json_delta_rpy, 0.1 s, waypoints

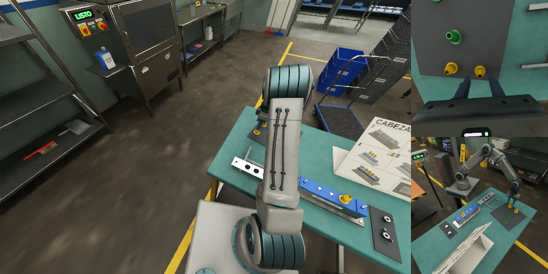R 628 -44 69, 0 0 -100, -94 33 0, 42. Base. Camera -2 163 689, 62 11 -78, 17 -98 0

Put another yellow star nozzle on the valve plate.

{"arm": {"position": {"x": -0.5, "y": 1.1, "z": -35.2}, "rotation": {"roll": -0.2, "pitch": -0.1, "yaw": 0.7}}, "base": {"forward": 0.2, "left": 0.0, "turn_left": -0.1}}
